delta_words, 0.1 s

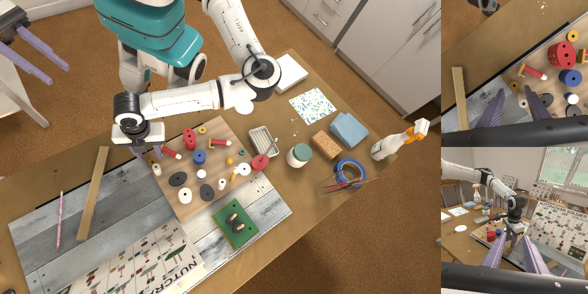R -337 464 393, 80 40 -45, -49 0 -87, 40. L -147 712 296, 2 100 1, 99 -2 12, 48. Base. Camera 801, 10 90 43, 99 -11 0

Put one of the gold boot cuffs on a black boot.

R right 0 L down 16 tipaway 0 B500500500
